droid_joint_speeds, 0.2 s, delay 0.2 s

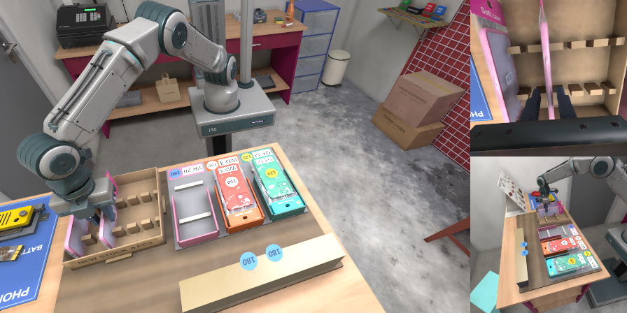R joints 34 48 -11 68 8 65 133, 549 -412 87, 0 -1 -100, -4 100 -1, 26. Torso joints 517. Base. Camera 899 -163 595, -67 18 -73, 26 96 -1

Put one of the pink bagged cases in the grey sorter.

[0.00, 0.00, 0.00, 0.00, 0.00, 0.00, 0.00, 0.92, 0.000, 0.000, 0.000, 0.00]
